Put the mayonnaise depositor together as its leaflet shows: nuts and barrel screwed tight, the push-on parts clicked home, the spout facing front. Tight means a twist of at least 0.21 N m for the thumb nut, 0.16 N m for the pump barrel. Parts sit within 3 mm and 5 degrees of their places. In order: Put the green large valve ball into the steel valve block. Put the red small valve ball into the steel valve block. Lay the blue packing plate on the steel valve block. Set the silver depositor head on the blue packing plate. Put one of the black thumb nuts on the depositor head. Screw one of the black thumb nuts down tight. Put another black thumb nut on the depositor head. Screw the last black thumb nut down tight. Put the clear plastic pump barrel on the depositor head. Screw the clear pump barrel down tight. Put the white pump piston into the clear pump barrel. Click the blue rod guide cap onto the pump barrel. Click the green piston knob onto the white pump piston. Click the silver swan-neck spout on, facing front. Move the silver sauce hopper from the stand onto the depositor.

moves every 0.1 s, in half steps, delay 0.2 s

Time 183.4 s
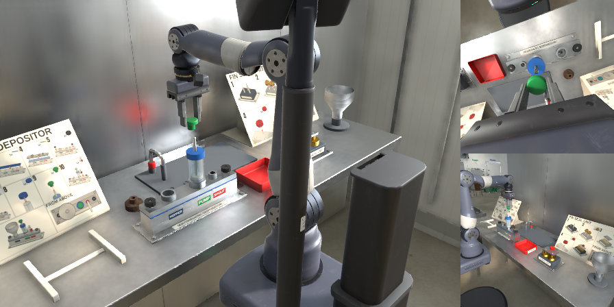C527 R470621531500600500425500434038e529561472

R508508489
R508514489
R507518493
R505518497
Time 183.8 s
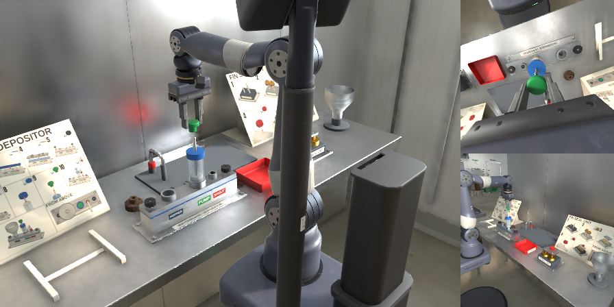C527 R471623529500600500425500434038e531561471

R502516500
R500516500
R500512500
R500508500
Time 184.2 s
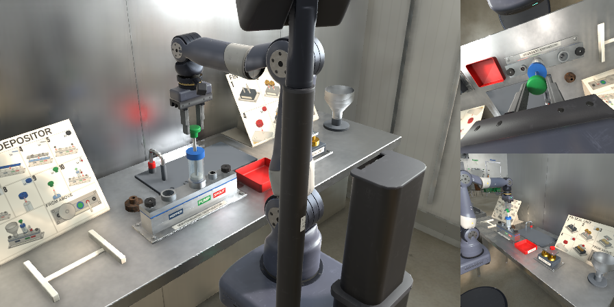C527 R471627528500600500425500434038e531561471

hold
R502500500
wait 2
R502504500
R502508500
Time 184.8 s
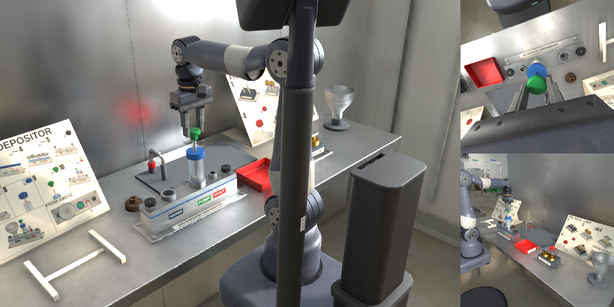C527 R471628529500600500425500434038e531561471

R502510500
R500508500
hold
hold
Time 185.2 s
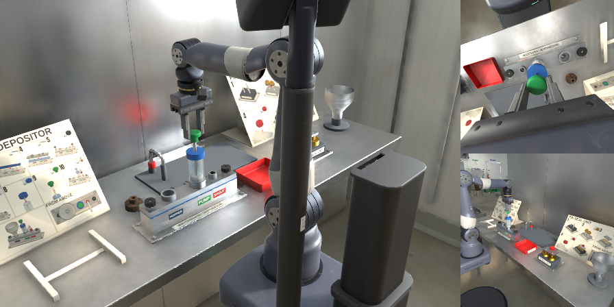C527 R471630528500600500425500434038e531561471

R502504500
R502506500
R500512500
R500516500
R500518500
R500520500
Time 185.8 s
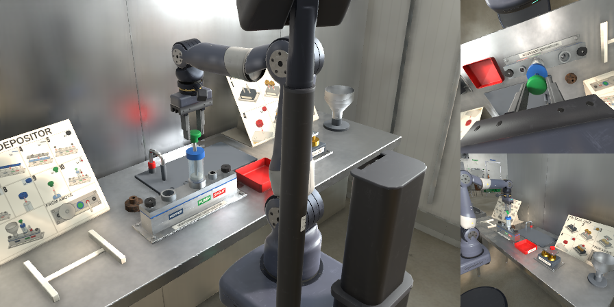C527 R471630528499600500425500434038e531561471

hold
R502518500
R502510500
R502502500
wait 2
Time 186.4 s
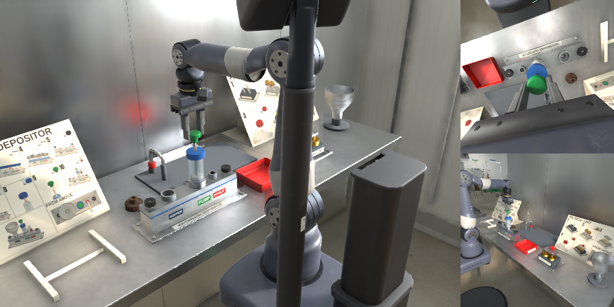C527 R471630529499600500425500434038e531561471

R500500500500500500517
hold
hold
R502500500
hold
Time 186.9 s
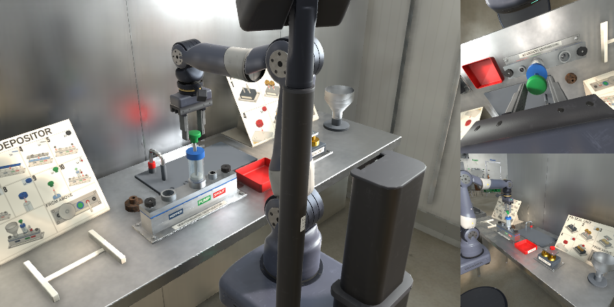C527 R471631529499600500425500434054e531561471

hold
R502488500
R500474502500498500500
R492462511500488500500
R483462523502476502500
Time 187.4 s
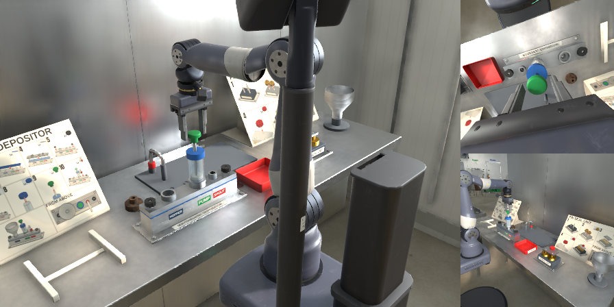C527 R471629529499600500425500434055e531561471

R469484543503460505500
R456510559503444505540
R448536567503438507540
R448552569504436509540
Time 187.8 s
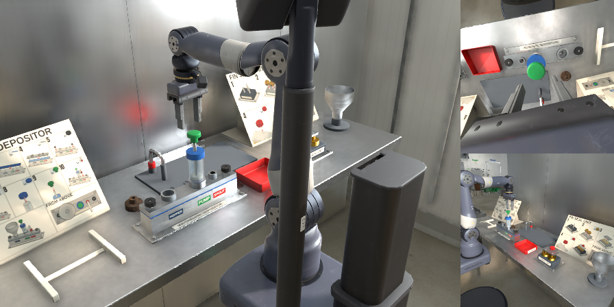C527 R466624535497600501443499418055e525562477

R448562567504434509540
R449562563502434509537
R451562562500436508500
R451564562500438508500
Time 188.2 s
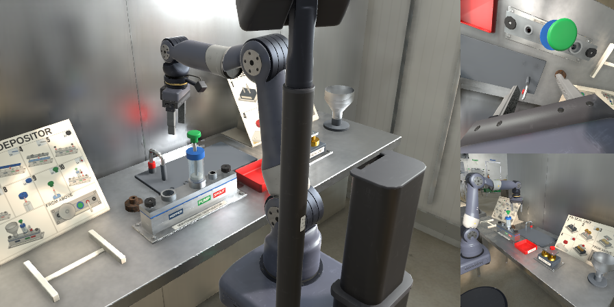C527 R454635550491600500488499401086e514566490

R451564562498438508500
R451564562498436510500
R454560558496440509500
R462554548497448507500
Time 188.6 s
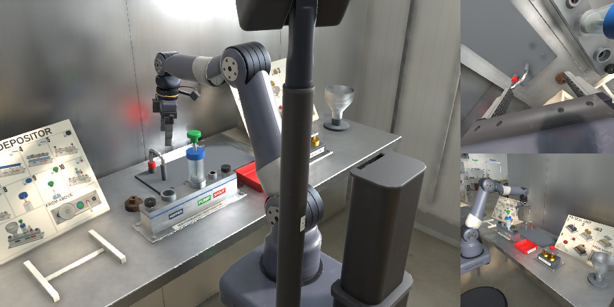C527 R443648564486599494536499407110e502576506

R475542534499464504500
R486528520500478502500
R495512507500490502500
hold
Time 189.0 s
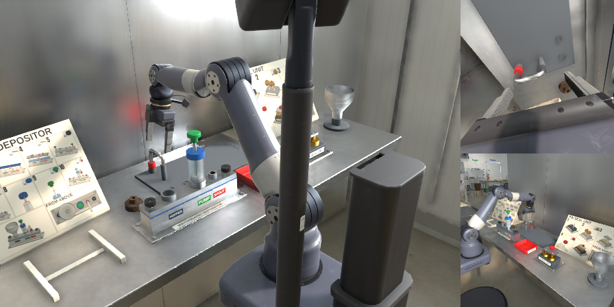C527 R436659574486598487565499424110e495586517

hold
hold
hold
hold
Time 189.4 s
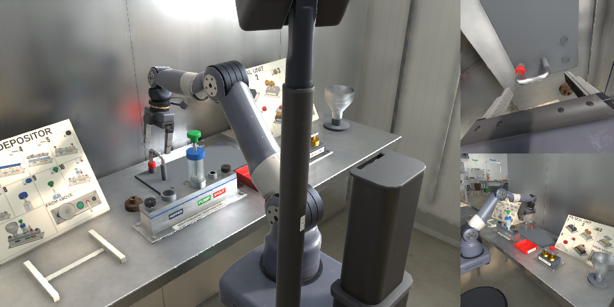C527 R435660574485598486566499425110e495586517

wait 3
R500502500
R498508502502498500500
R495520505
R495532505500498500500
R498538502
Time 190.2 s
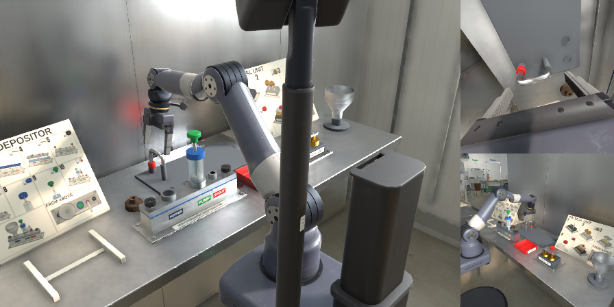C527 R435662575485598487567500426110e494587518

R500538500
R502530498
R502518500
R502506498
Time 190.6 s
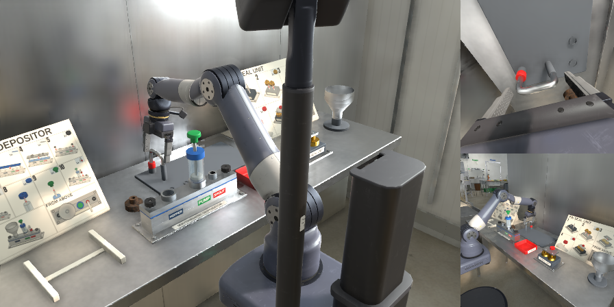C527 R434670575486598486567500426110e492590520

hold
hold
R502498500500500500467
hold
hold
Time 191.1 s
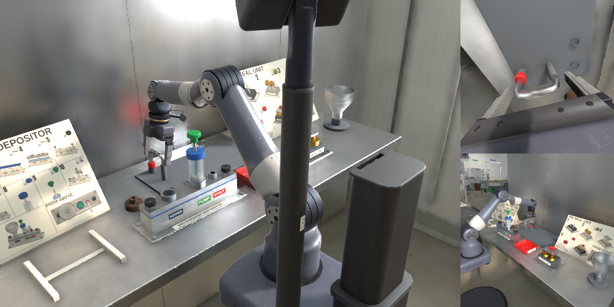C527 R434671575486598486567500426110e492590520

hold
hold
hold
hold
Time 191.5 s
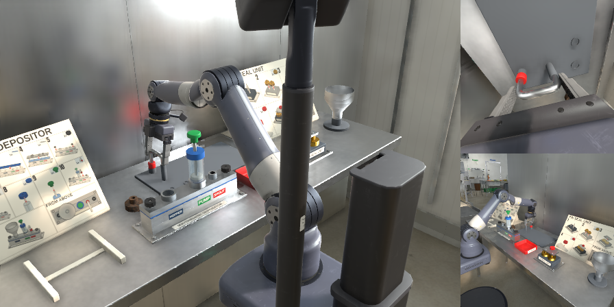C527 R434672576486598487567500426087e492590520

hold
R502492498
R502484498
R505468497
R509456496
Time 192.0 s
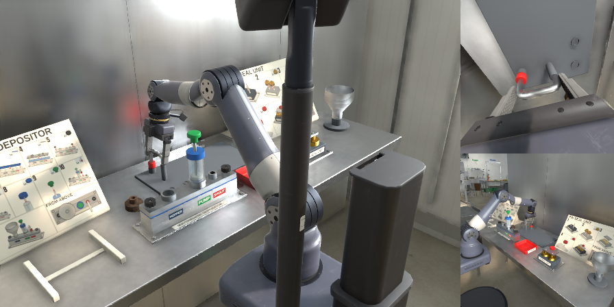C527 R434670576486598487567500426087e492590520

R524448492
R541446488
R563456478
R582466467
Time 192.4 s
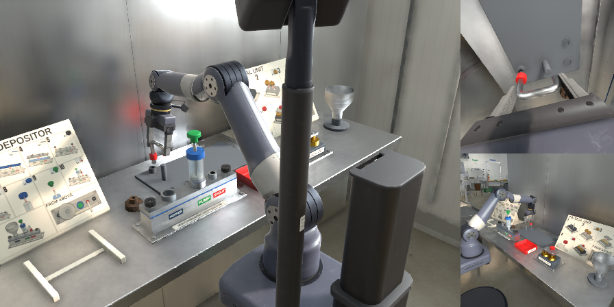C527 R439660574486598487567500426087e497585516

R592472459
R593472453
R590474446
R585476439500502500500
